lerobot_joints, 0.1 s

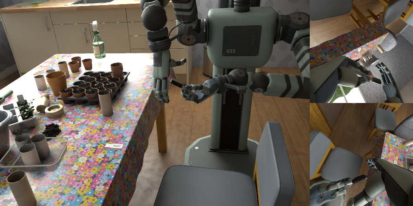R joints 151 3 -13 86 -27 -61 43, 503 -218 209, -47 44 -77, 71 -32 -62, 81, tips 13 -31 89, 17 110 90, 4 110 91, -10 111 88. L joints 59 15 102 110 0 32 74, 475 -191 170, 53 -65 54, -11 58 81, 3, tips 13 -31 105, 21 -45 106, 6 -48 106, -9 -36 49. Torso joints 574. Camera 1240 -122 548, -85 -20 -48, -19 98 -7
{"right_j1.pos": 151.4, "right_j2.pos": 3.3, "right_j3.pos": -13.3, "right_j4.pos": 86.3, "right_j5.pos": -27.2, "right_j6.pos": -61.3, "right_j7.pos": 42.7, "right_grip.pos": 100, "right_thumb_x.pos": 12.9, "right_thumb_y.pos": -30.7, "right_thumb_z.pos": 89.3, "right_index_x.pos": 17.5, "right_index_y.pos": 110.1, "right_index_z.pos": 89.9, "right_middle_x.pos": 3.6, "right_middle_y.pos": 110.5, "right_middle_z.pos": 91.2, "right_ring_x.pos": -10.1, "right_ring_y.pos": 110.6, "right_ring_z.pos": 87.9, "left_j1.pos": 58.5, "left_j2.pos": 15.2, "left_j3.pos": 102.4, "left_j4.pos": 109.9, "left_j5.pos": 0.2, "left_j6.pos": 31.7, "left_j7.pos": 73.5, "left_grip.pos": 4, "left_thumb_x.pos": 13.1, "left_thumb_y.pos": -30.8, "left_thumb_z.pos": 105.1, "left_index_x.pos": 21.0, "left_index_y.pos": -44.9, "left_index_z.pos": 106.0, "left_middle_x.pos": 5.6, "left_middle_y.pos": -47.8, "left_middle_z.pos": 105.8, "left_ring_x.pos": -8.7, "left_ring_y.pos": -35.6, "left_ring_z.pos": 49.1, "t1.pos": 573.6}

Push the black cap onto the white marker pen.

{"right_j1.pos": 153.7, "right_j2.pos": -0.9, "right_j3.pos": -15.5, "right_j4.pos": 92.6, "right_j5.pos": -25.3, "right_j6.pos": -51.9, "right_j7.pos": 41.9, "right_grip.pos": 100, "right_thumb_x.pos": 13.0, "right_thumb_y.pos": -30.9, "right_thumb_z.pos": 89.2, "right_index_x.pos": 17.4, "right_index_y.pos": 110.3, "right_index_z.pos": 89.8, "right_middle_x.pos": 3.8, "right_middle_y.pos": 110.1, "right_middle_z.pos": 91.1, "right_ring_x.pos": -10.0, "right_ring_y.pos": 111.1, "right_ring_z.pos": 87.5, "left_j1.pos": 58.5, "left_j2.pos": 15.2, "left_j3.pos": 102.4, "left_j4.pos": 109.9, "left_j5.pos": 0.2, "left_j6.pos": 31.7, "left_j7.pos": 73.5, "left_grip.pos": 0, "left_thumb_x.pos": 13.9, "left_thumb_y.pos": -37.7, "left_thumb_z.pos": 103.2, "left_index_x.pos": 19.7, "left_index_y.pos": -42.7, "left_index_z.pos": 104.7, "left_middle_x.pos": 4.9, "left_middle_y.pos": -41.8, "left_middle_z.pos": 102.8, "left_ring_x.pos": -8.7, "left_ring_y.pos": -34.6, "left_ring_z.pos": 50.1, "t1.pos": 573.6}
